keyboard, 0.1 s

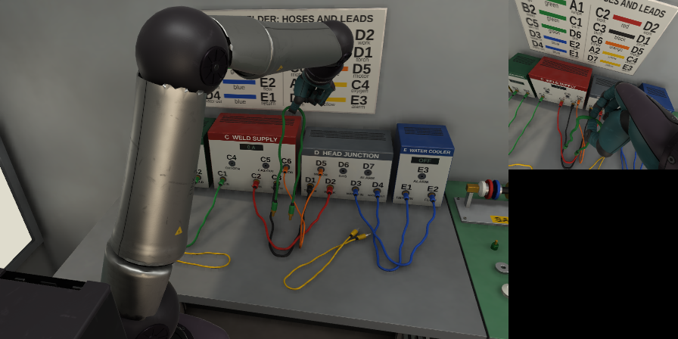R 71 379 859, -38 91 14, 35 1 94, 0, tips 18 35 106, 19 51 109, 7 45 63, -10 43 56, -22 42 51. Base. Camera 761, -3 53 85, 100 5 0

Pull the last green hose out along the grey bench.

> a18 w13 q5
